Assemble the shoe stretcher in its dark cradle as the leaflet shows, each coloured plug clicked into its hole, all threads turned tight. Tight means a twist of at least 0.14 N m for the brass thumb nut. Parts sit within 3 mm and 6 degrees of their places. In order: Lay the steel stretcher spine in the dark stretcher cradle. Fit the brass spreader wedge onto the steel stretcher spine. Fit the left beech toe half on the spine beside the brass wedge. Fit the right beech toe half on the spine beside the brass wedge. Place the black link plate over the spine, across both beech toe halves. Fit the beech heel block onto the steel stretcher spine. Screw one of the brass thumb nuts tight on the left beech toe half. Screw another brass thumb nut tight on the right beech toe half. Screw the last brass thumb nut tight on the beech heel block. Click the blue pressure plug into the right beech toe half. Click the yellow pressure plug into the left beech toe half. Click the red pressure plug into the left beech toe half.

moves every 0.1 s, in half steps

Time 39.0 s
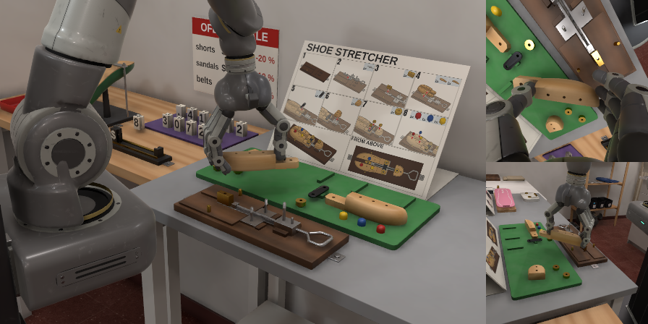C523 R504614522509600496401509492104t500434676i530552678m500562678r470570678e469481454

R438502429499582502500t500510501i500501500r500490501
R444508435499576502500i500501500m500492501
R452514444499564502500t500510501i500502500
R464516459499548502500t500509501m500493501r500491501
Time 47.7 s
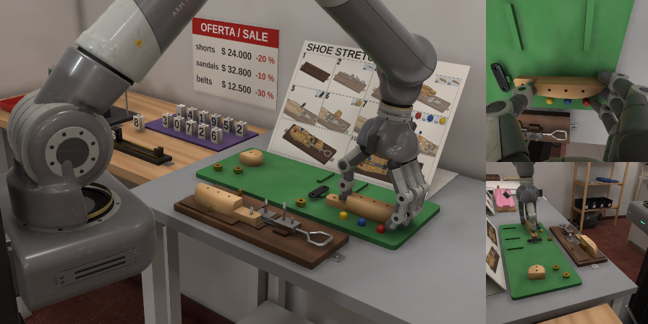C523 R566628498490599502572508431106t500437676i530560678m500567678r470557679e498502467

R500472500
R496444502500496500500t500514499i500497500m500483500r500497499
R491424504500488500500
R470428507500460500500
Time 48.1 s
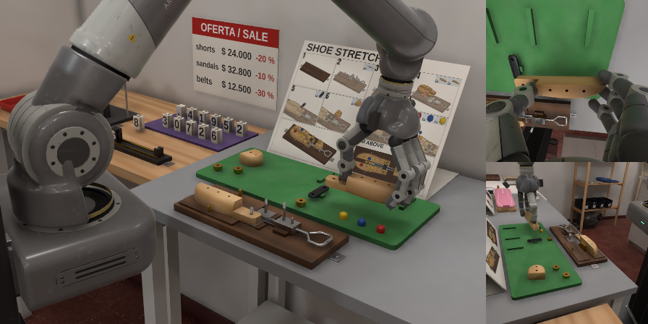C523 R564615499490600501577508437106t500439676i530560678m500567678r470554678e494497465

R445448513500428500500t500511500m500487501
R433470517500414500500t500508500i500499500m500488500r500502500e462468478
R432486519499410502500t500506501i500500501m500489501r500503501e467474482
R433496517499410502500t500504501i500501500m500490501r500504501e470478488
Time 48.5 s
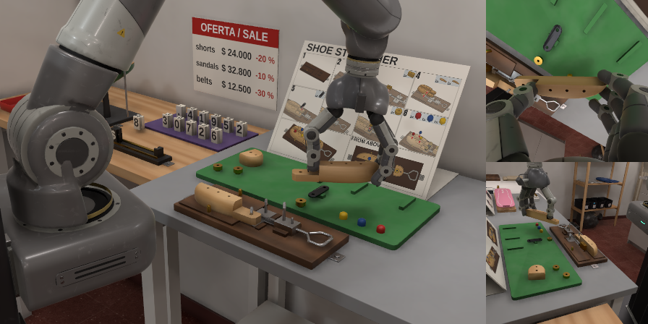C523 R550610502492600495600508498107t500438676i530560679m500568677r470556678e485490461

R431500516499412502500t500503500i500501500r500503500e467480489
R429500515499412502500t500505501e465480488
R431498516500412500500t500508500i500501500m500485501r500499500
R433498517500412500500i500500499m500484501
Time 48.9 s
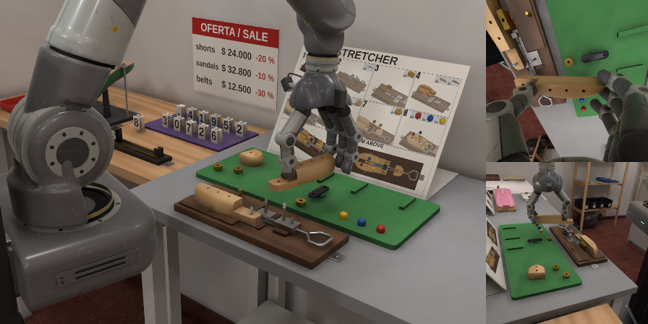C523 R535610505498600491579507561106t500437676i530560678m500567678r470557678e477485458

R431500516497412501500t500509500
R431500516499412502500m500486501r500499500
R431500516499412502500i500500501m500489501
R432500514500412500500
